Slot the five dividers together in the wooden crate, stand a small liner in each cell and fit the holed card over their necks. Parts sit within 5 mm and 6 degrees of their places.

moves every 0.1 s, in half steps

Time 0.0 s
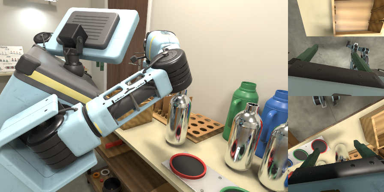C518 R512558449500600500459500591110e520518374 L433554541499600500541500409110e362519521

hold
B505499494
B517496479
B532492461
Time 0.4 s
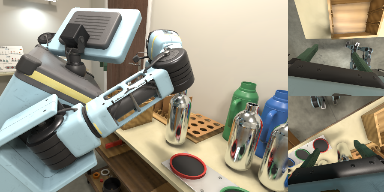C518 R514557447501600500461501592110e522518372 L439554541500600500539500408110e368519522

B544489448
B548488443
B545489446
B535492458
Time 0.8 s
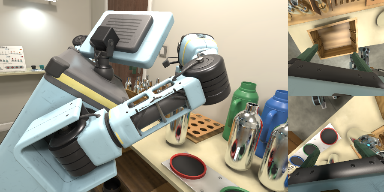C518 R544558432500600500477500597110e537518357 L485555538499600500523500403110e410519531

B521495475
hold
hold
hold
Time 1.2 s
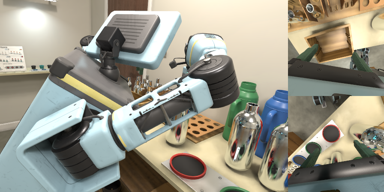C518 R550558427500600500481500598110e541518352 L495554535499600500519500402110e422519531

hold
hold
hold
hold
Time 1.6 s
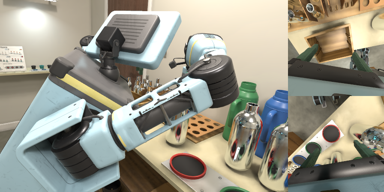C518 R550558427500600500481500598110e541518352 L495554535499600500519500402110e421519532

hold
hold
hold
E507497
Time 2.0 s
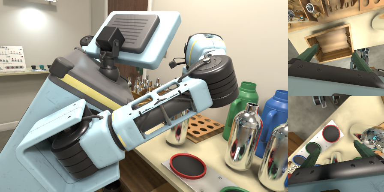C518 R550558427500600500481500598110e541518352 L495554535499600500519500402110e421519532

E529489
E561478
E591467
E606462
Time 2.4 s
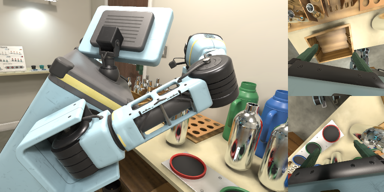C518 R550558427500600500481500598110e541518352 L495554535499600500519500402110e421519532

E601463
E576472
hold
hold
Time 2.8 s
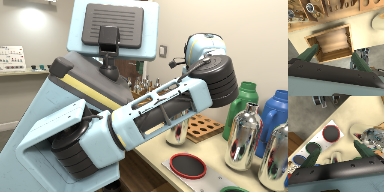C518 R550558427500600500481500598110e541518352 L495554535499600500519500402110e421519532

hold
hold
hold
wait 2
R500498496504508504500 L512518518502496498500e500488494
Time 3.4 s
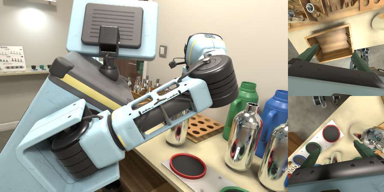C518 R550558427500600500482500598110e541518352 L496555536500600500519500402110e421519532

R500496492508516506500 L523538538502490494500e504490496
R502494488512526510500 L535550560504482490500e510510508
R502492486516532514500 L545554581506476486460e520524518
R502490484518536516500 L551550595506474484460
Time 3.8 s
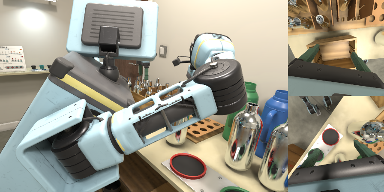C518 R550557425493599509499491600110e543519346 L503564548506600503531501405103e424520533

R502490482518536518500 L553542601508474484460
R502490482516536518500 L551534603508474484460
R504488480514536520500 L551530605508474486460
R502486480514534520500 L553530607506476486460
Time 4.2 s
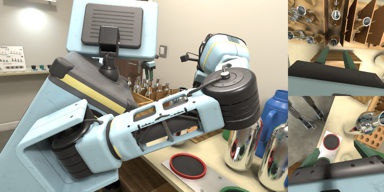C518 R551554420483595526533480592110e544522335 L515573573516598512551502414039e433526538

R502486480512534520500 L553528607506476486466
R502486480512534520500e497504454 L549526603508478486500
R502486480512534522500 L547526597508480488500e572498499
R500486478512534522500 L535532574504486490500e564502499
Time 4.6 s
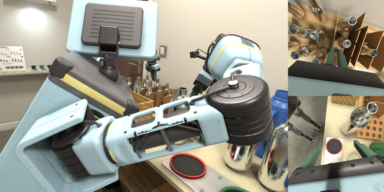C518 R551551416478589540559480579110e544524324 L525580594522596519564501423012e448527539

R502486476510534524500 L525534548504494494500e544512503
R500484476510532524500 L514524526
R500482476510532524500 L506510510
R500484474510534526500 L502504502
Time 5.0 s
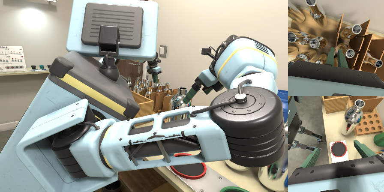C518 R551547410474581552580488559110e542526314 L527584599523595520565500424012e455529539

R502484474510532526500
R502482474510532526500
R500482474508532528500
R500482472508530530500
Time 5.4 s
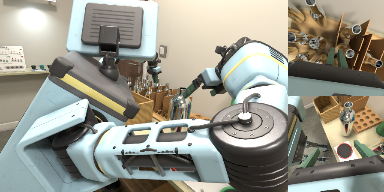C518 R552544405472573563592500540110e539529303 L528585599523595520565500424012e455529540

R500484472508530528500
R500482470508530528500e477506456
R500482470508528530500e475508456
R500482470508528530500e477508462
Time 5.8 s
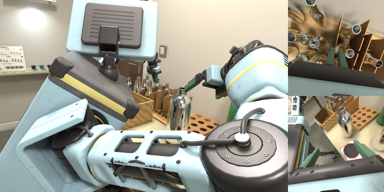C518 R552540398473561574596523516110e535532294 L528585599523595520565500424012e455529540

R500484470508528532500
R498482470508528532500
R498484470506526532500
R498486474506520526500
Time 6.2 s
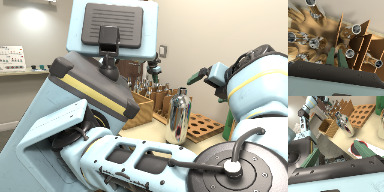C518 R552536392475552582591542500110e529534285 L528584599523595520565500424012e455529540

R498490482506516518500
R498496492502508510500
R500498498500502504500
hold
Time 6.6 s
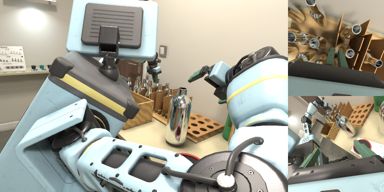C518 R551535390477548585586551495110e526536282 L528585599523595520565500424012e455529539

hold
L504528504
L506556506498500500500
L504568506
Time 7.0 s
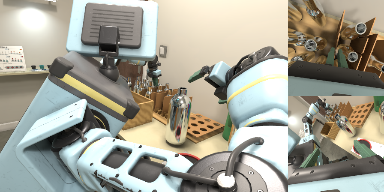C518 R551535390477548585586551495110e526536282 L528592600523595519565500424012e456532540

L504560504
L502540502
L500518500500500500488
hold
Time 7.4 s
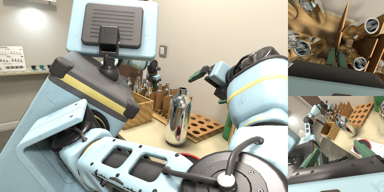C518 R551535390477548585586551495110e527536282 L529600600523595519565500424004e457535541

L500502500
hold
L500496500
L500466500
L500430500
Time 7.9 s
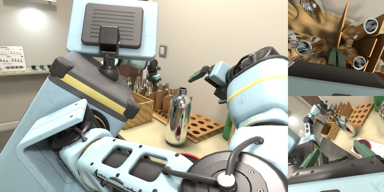C518 R551535390477548585586551495110e527536282 L528599600523595519565500424004e457535541

L500396498
L498378498500498500500
L488372494500494500500
L474376490500488500500e494446476
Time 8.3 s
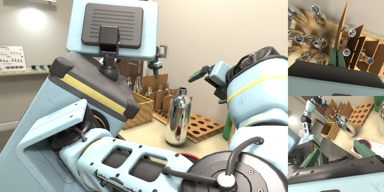C518 R551535390477548585586551495110e527536282 L528572600523595520566500425004e457526538

L454384481500474500500
L440398473500460502500
L432414467500452502500
L431426459498450502500
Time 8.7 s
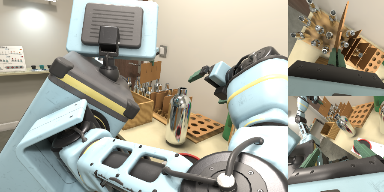C518 R551535390477548585586551495110e527536282 L516549595517595526584500446004e448514533

L431442447498452502500
L433458437500452502500e432462469
L439478431500452502500e434466465
L443494423498452502500e440472465
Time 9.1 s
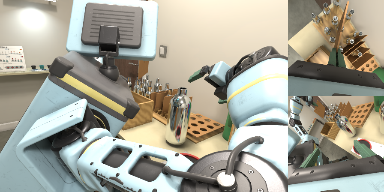C518 R551535390477548585586551495110e527536282 L501539582507595531598500479004e434506526

L451510421498452502500e446476465
L457522423498452500500
L465532426498452500500e462496483
L471538428498452502500e472502490
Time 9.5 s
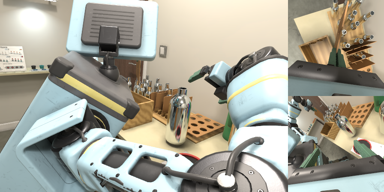C518 R551535390477548585586551495110e527536282 L491542565496595531599499516004e423503520

L475542432498452502500e480500492
L477544434498452500500e484506500
L479544436498452500500e488502498
L483546442498454500500e496492490
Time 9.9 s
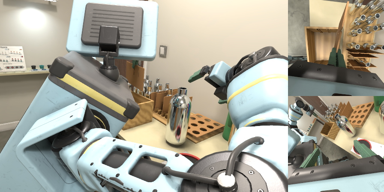C518 R551535390477548585586551495110e527536282 L486552550485595526586500550004e419503519

L487548452500466500500e496500498
L490546464500482500500e492524520
L494532480498492500500e494526520
L498516492e498512508
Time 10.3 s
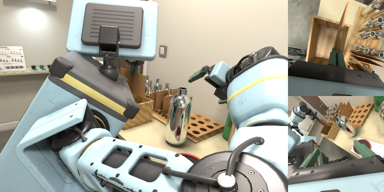C518 R551535390477548585586551495110e527536282 L484560543480595524577500564004e417506520

Le500502502
hold
hold
hold
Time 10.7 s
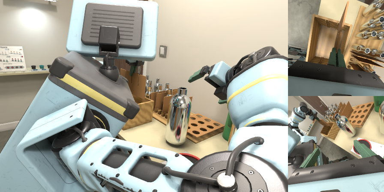C518 R551535390477548585586551495110e527536282 L483561542480595523576500565004e417506521

L498510498504502504500
L496520496508502508500
L498522496
L500518498
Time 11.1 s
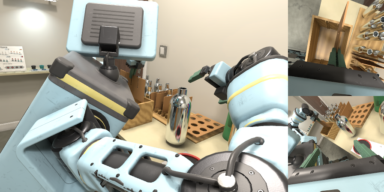C518 R552535390477548585586551495110e527536282 L483565541477594526577501564004e419506521

L502512498
L502510498
L498514502496500496500
L494524506494500494500
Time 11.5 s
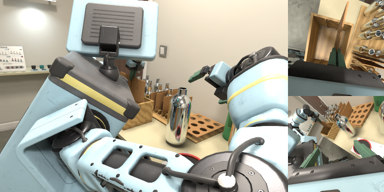C518 R552535390477548585586551495110e527536282 L483568542479595525577501564004e418507522

L494544506
L498564504
L500582502
L500594502
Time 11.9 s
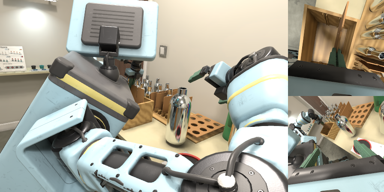C518 R551535390477548585586551495110e527536282 L482581542480595524577501564004e418512525

L500592500
L498578500
L498552500
L500528502
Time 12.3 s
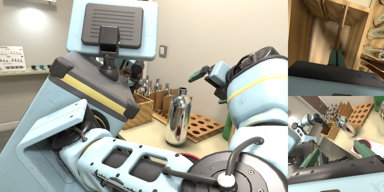C518 R551535390477548585586551495110e527536282 L482598542480595523577501564004e422516530

L500512502
hold
hold
L498504500500500500521
hold
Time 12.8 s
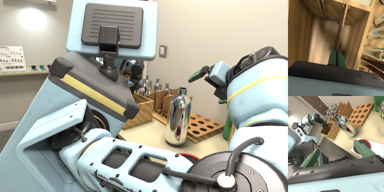C518 R551535390477548585586551495110e527536282 L482599542480595524577500564006e422517530

hold
hold
L502480502
L504450504
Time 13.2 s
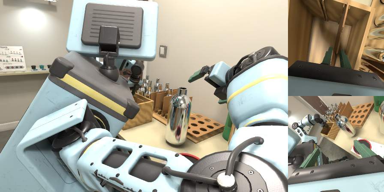C518 R551535390477548585586551495110e527536282 L482598542480595524577500564025e422516530

L510428520500506500500
L523422546498520500500
R500500500 L537436567498532500497
L545462579498540502500
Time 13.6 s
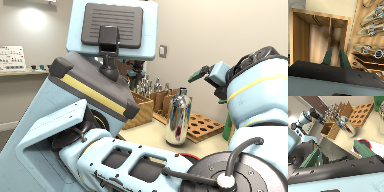C518 R551535390477548585586550495110e527536282 L487582551483595525585501553022e421515529

L549478585498546502500
L551484581496548500500
L553486573498548498497
L555490569498548500500
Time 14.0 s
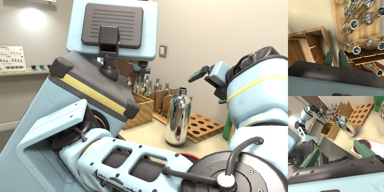C518 R551535390477548585586550495110e526536282 L498578569492596526598502520019e428522535

L557492563498548500500
L561494557498548500500
L565496549498548498496
L567498541498548498500
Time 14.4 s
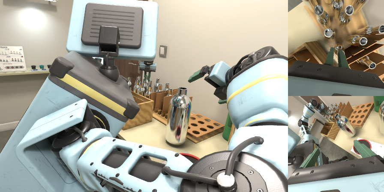C518 R551535390477548585586550495110e526536282 L511577581501597525599503484015e439526538

L570500531498548498500
L574502519498548500500
L576504507498548500500
L576508499498548498500
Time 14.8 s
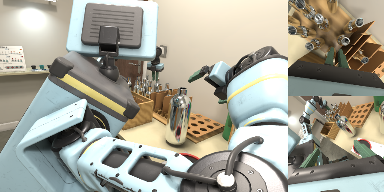C518 R551535390477548585586550495110e526536282 L525577586508598521589502454015e454525538

L570512491498548498497
L568516487498548498500
L560522487498540498500
L548532489500526498500
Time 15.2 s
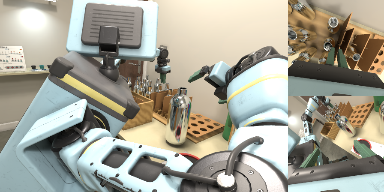C518 R551535390477548585586550495110e526536282 L541581583516598513564500423012e467527536

L532532492500512500500
L516518498
L506506500
hold
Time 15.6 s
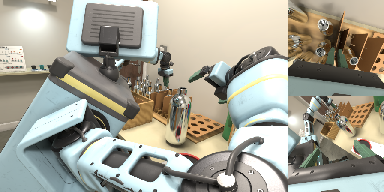C518 R551535390477548585586550495110e527536282 L546585583516598512560500420012e471529536

hold
hold
L500528498500502498500
L500556498
L498564500
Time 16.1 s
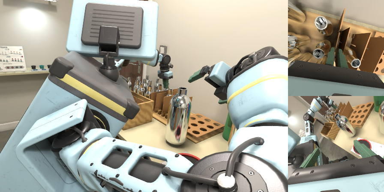C518 R551535390477548585586551495110e527536282 L546591582517598512559500420012e470531537

L498558500
L500538498
L500518500500500500489
L500506500
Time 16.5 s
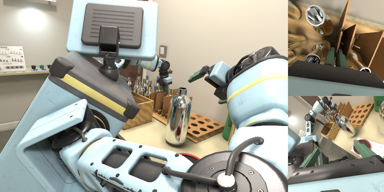C518 R551535390477548585586551495110e527536282 L546600582517598512559500420006e470534538

hold
hold
L500496500
L500468500
L500432500
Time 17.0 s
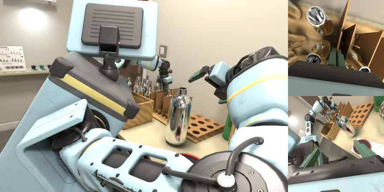C518 R551535390477548585586551495110e527536282 L546597582517598512559500420004e469534538

L500400498
L498382498
L494376496
L488378490500502500500
